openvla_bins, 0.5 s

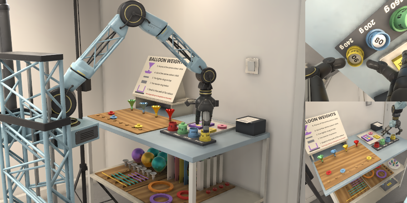R 262 142 1871, 1 98 20, 5 -20 98, 49, tips 0 -38 158, 30 119 162, 0 35 160, -30 122 159. Camera 584, -1 -98 -20

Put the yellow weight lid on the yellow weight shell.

80 107 161 128 128 128 76 128 128 128 128 129 128 128 128 128 128 129 127
